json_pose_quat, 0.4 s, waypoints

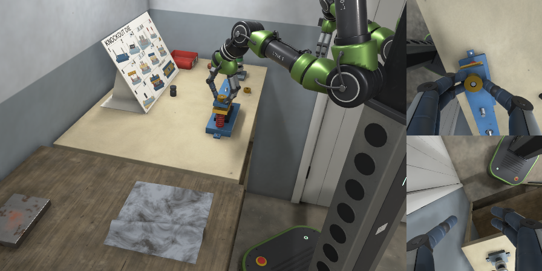R 446 -300 168, 0 0 -100, -50 87 0, 60, tips 0 -39 145, 12 38 146, -12 38 146. L 334 285 140, 0 0 -100, 91 42 0, 27, tips 0 22 145, 12 -22 146, -12 -21 146. Base. Camera -510 874 671, 70 -44 -56, -50 -86 4
{"right": {"position": [0.446, -0.300, 0.168], "rotation": [0.001, -0.258, 0.966, 0.002], "gripper": 0.060, "thumb": [0.000, -0.039, 0.145], "index": [0.012, 0.038, 0.146], "middle": [-0.012, 0.038, 0.146]}, "left": {"position": [0.334, 0.285, 0.140], "rotation": [0.001, -0.537, -0.844, -0.001], "gripper": 0.027, "thumb": [0.000, 0.022, 0.145], "index": [0.012, -0.022, 0.146], "middle": [-0.012, -0.021, 0.146]}, "base": [0.000, 0.000, 0.000]}

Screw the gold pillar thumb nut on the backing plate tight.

{"right": {"thumb": [0.000, -0.040, 0.145], "index": [0.012, 0.037, 0.146], "middle": [-0.012, 0.037, 0.146]}, "left": {"rotation": [0.000, -0.238, -0.971, -0.001], "gripper": 0.039, "thumb": [0.000, 0.029, 0.145], "index": [0.012, -0.028, 0.146], "middle": [-0.012, -0.027, 0.146]}}
